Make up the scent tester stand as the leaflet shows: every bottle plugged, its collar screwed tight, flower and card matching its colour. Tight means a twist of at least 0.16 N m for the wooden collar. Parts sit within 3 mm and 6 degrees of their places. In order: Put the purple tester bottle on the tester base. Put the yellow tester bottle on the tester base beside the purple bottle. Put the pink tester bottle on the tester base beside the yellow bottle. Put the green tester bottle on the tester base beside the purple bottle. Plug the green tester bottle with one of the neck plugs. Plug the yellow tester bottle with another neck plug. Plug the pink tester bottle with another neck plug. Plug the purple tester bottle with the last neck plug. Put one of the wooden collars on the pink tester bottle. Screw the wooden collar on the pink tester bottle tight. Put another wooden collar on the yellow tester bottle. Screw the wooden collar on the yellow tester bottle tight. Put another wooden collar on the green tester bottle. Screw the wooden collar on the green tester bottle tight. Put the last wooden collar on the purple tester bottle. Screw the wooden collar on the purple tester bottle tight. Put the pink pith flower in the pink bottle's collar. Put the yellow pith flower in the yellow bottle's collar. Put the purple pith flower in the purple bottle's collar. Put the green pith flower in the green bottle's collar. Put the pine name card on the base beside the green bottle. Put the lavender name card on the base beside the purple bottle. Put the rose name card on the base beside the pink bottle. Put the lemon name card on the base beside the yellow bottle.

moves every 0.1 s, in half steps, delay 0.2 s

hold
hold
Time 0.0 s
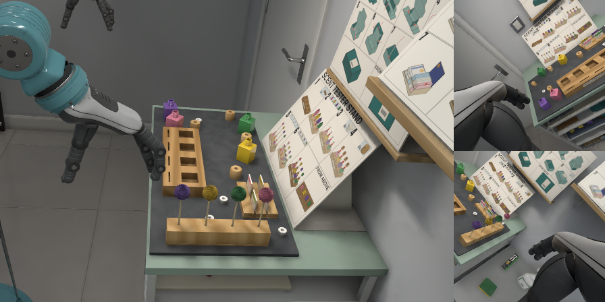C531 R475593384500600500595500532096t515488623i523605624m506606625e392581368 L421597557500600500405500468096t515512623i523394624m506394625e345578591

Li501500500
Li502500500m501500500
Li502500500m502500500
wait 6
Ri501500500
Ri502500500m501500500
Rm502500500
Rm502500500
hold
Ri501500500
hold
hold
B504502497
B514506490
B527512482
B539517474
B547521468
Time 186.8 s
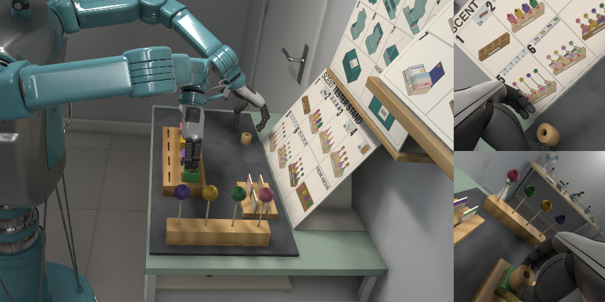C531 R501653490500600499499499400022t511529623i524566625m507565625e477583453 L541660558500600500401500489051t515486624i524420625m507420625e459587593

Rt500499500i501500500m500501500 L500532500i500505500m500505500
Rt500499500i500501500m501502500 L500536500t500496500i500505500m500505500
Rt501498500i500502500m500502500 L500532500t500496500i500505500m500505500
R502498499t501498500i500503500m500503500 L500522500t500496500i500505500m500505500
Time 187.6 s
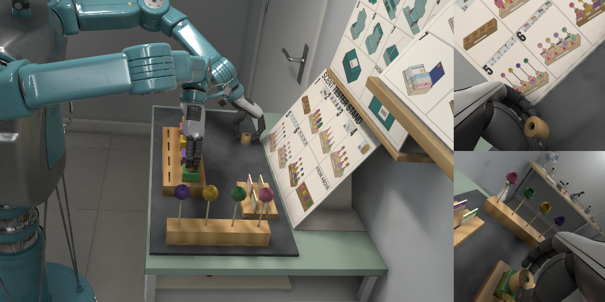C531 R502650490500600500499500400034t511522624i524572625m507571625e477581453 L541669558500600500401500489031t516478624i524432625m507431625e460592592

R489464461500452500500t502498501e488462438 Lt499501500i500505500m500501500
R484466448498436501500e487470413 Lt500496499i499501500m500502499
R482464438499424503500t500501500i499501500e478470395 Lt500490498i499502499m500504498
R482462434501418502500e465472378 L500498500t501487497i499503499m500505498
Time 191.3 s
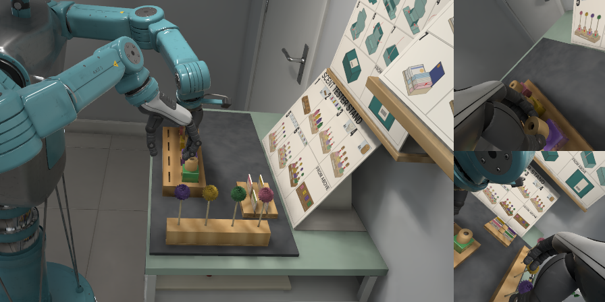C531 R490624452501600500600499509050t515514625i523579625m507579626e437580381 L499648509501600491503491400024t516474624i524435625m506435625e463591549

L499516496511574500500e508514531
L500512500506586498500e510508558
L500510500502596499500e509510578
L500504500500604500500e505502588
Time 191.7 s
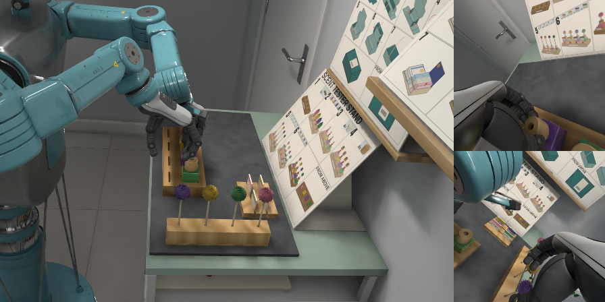C531 R490624451501600500600499509050t515514625i523579625m507579626e437580381 L499650509500600501455501411024t515474624i524435625m506435625e464591551

L498504501499606503500
L498504501497608503500
L498504501497608503500e485496598
L498504501499608503500
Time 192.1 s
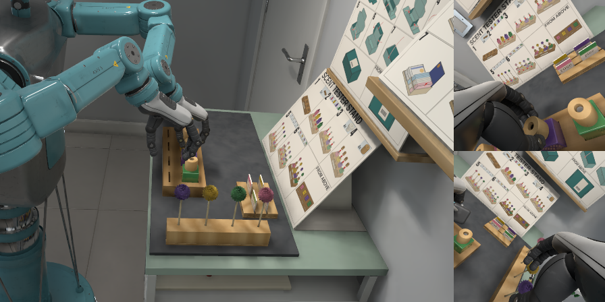C531 R490624451501600500600499509050t515514625i523579625m507579626e437580381 L499651509501600501405501468024t515474624i524435625m506435625e465592569

L497504503499608503500
L499504503499600503500e478510569
L499504503499590503500
L499504503499584503500
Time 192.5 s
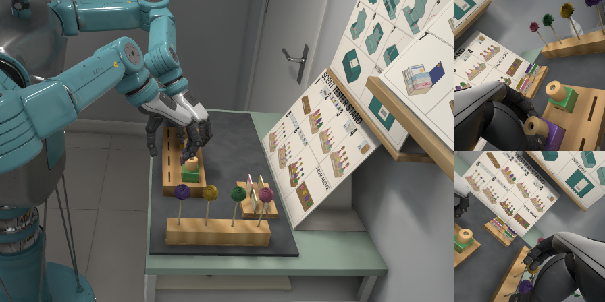C531 R490624451501600500600499509050t515514625i523579625m507579626e437580381 L499651508501600501411500545024t515474624i524435625m506435625e461592589

L499504503499582503500
L501504502499580503500
L501504502501582502500e509530484
L501504502501582502500
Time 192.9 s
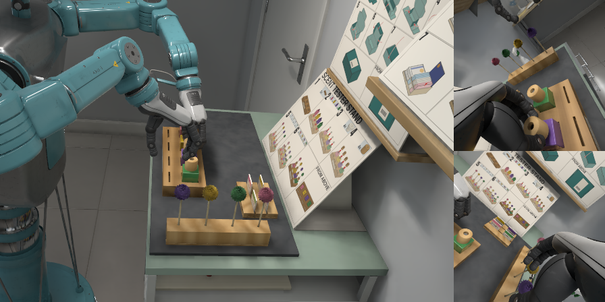C531 R490624451501600500600499509050t515514625i523579625m507579626e437580381 L499651508501600500454500589024t515474624i524435625m506435625e459595596

L501504502501586504500
L501504502501596504500
L500504500501604502500e526516402
L500504500501608502500
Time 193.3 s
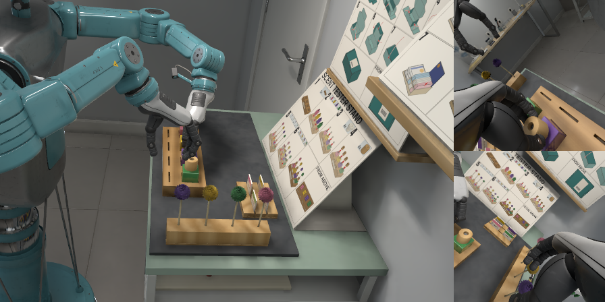C531 R490624451501600500600499509050t515514625i523579625m507579626e437580381 L499651509501600500516500599024t515474624i524435625m506435625e461602590

L501502502503604501500
L498502501503588501500
L498502501503564501500
L500502500503534501500
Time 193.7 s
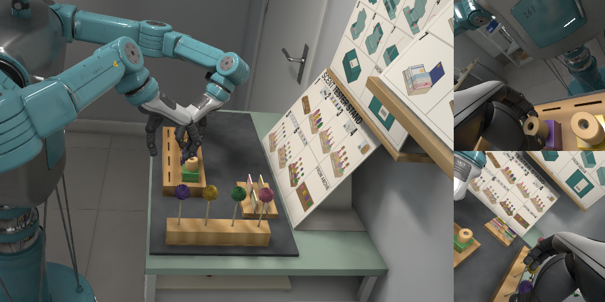C531 R490624451501600500600499509050t515514625i523579625m507579626e437580381 L499651509501600499580500560024t515474624i524435625m506435625e465604566

hold
hold
hold
L500502500502492499500t501492498i500504499m500504499
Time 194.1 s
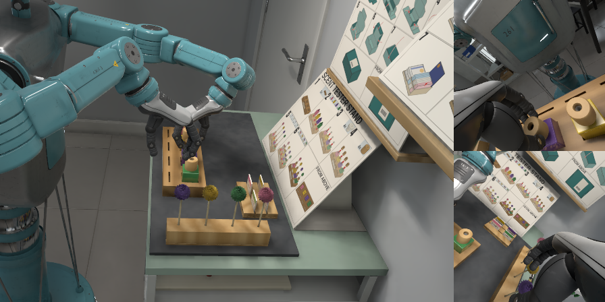C531 R490624452501600500600499509050t515514625i523579625m507579626e437580381 L499651509500600499591500541024t515474624i523435625m506435625e464603552

L500502500502482499500t500498500i500501500m500501500
L501502502500462500500t500501500i500499500m500499500e505502562
L501502502500440500500t500501500i499498500m500498500
L501502502500414500500t500502500i499498500m500498500
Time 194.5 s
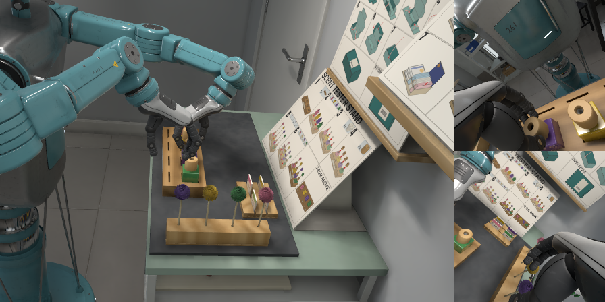C531 R490624451501600500600499509050t515514625i523579625m507579626e437580381 L499651509501600500587499549026t514475624i524435625m506435625e465603555

L500500500498394501500t501502500i500498500m500498500e487504630
L500498500498386501500t501502500i500497500m500498500
L500496500496388501500t500501500i500498500e473472601
L499496498496400501500e477452572
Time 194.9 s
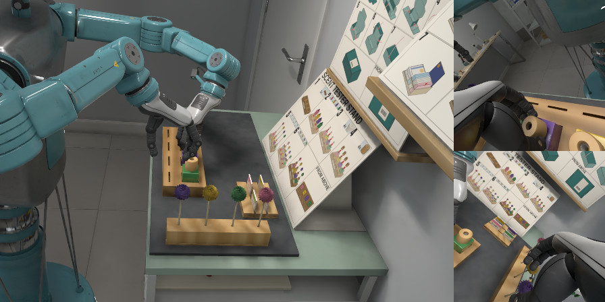C531 R490624452501600500600499509050t515514625i523579625m507579626e437580381 L499652509501600501540498592031t515477624i523432625m506431625e464604578

L500498500496412501500i500499500m500498500
L500500500496420501500
L498498501498424501500
L497498499498426501500e496470500
